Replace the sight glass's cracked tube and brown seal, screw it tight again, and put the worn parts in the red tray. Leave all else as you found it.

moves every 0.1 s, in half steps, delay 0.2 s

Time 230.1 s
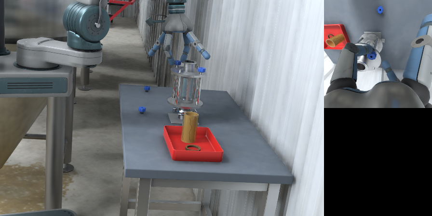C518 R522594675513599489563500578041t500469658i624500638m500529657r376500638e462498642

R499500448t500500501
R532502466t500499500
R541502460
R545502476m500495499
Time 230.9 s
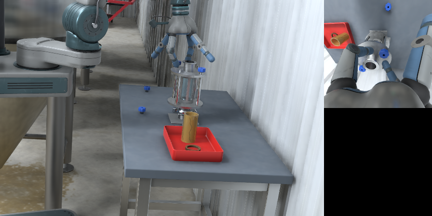C518 R529594669513599489563500577039t500471657i624500638m500529657r376500638e465500641

R459498540
R457500526t500505499
R446500475
R449500446
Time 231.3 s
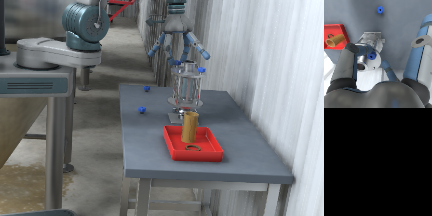C518 R522594674513599489563500577040t500469658i624500638m500529658r376500638e462499642

R471498463t500499500
R495500493t500499500
hold
R500500498
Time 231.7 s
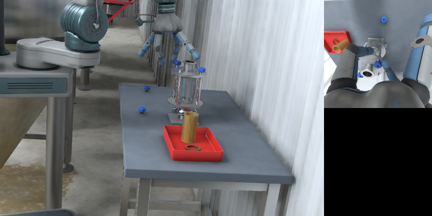C518 R516594668514599490563499577039t500471657i624500638m500529658r376500638e456497635

R501500496
R519500489
R536500481
R542500468
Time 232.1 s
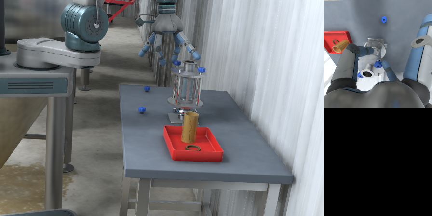C518 R517594667513599490563500578039t500471657i624500638m500529658r376500638e457497635

R545502462
R548502500m500493498
R551500548m500492497
R520500558m500498499
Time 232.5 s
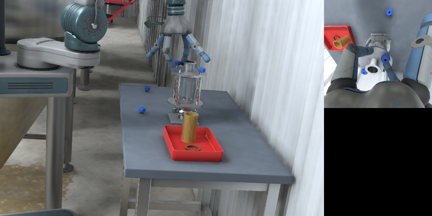C518 R526594663513599490563500577042t500471657i624500638m500531658r376500638e462499637

R481500539
R460498534
R459500540t500504499
R452500502t500506498
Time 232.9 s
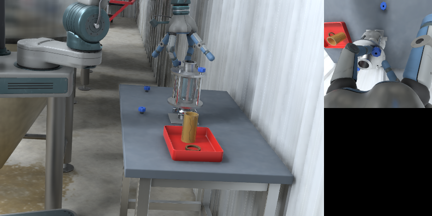C518 R525594671513599489564500577043t500466659i624500638m500529657r376500638e464499642

R447500452
R478500438t500501500
R519500459t500499500
R540502468
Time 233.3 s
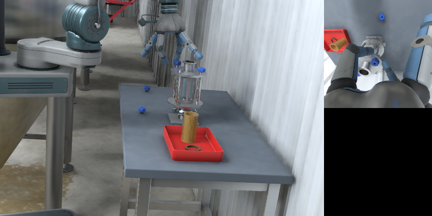C518 R517594667514599490563499578038t500472657i624500638m500529657r376500638e457497636

R543502462
R548500498m500494499
R550500546m500492498
R522502560m500497499
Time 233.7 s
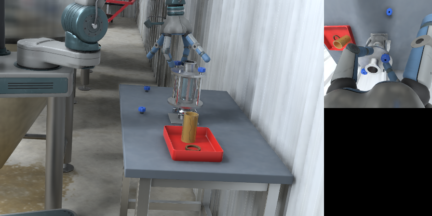C518 R525594663513599490563499577041t500471657i624500638m500531658r376500638e462498637

R481502541m500499500
R460498535t500502500m500501500
R459500540
R454500502t500506499
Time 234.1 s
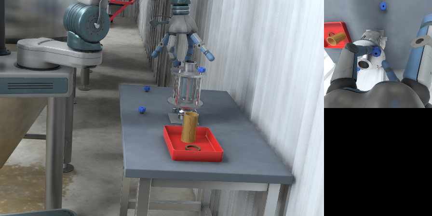C518 R525594671513599489564500577043t500466658i624500638m500529657r376500638e464499642

R447500452
R478498438t500501500
R519500457t500499500
R540502468
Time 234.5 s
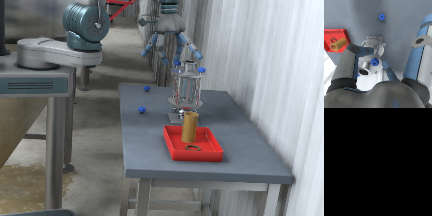C518 R517594667514599490563499578039t500472657i624500638m500530657r376500638e457497636

R539502461498500500500
R529502478500488500500m500494499
R520500512500472500500m500492498
R506500529498462500500m500493499
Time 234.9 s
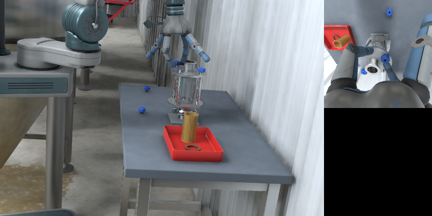C518 R524594662514599491560499580043t500471657i624500638m500533658r376500638e460498635

R496500529500460500500m500498500
R490500519500460500500m500501500
R489498511500464498500
R493500505500478500500
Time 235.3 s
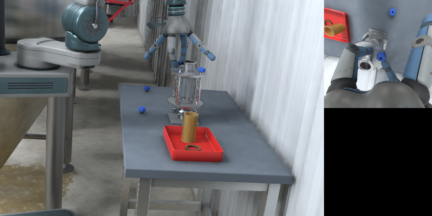C518 R524594667516599494535500594038t500471657i624500638m500528657r376500638e460498636

R496500501500492500500
R500500500500498500500
hold
hold
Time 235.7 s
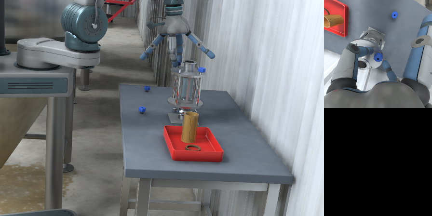C518 R523594668517599496525500597039t500471657i624500638m500529657r376500638e459498635

Rt500505500m500496500
hold
Rt500505500m500496500
Rt500505500m500496500
Rt500505500m500496500
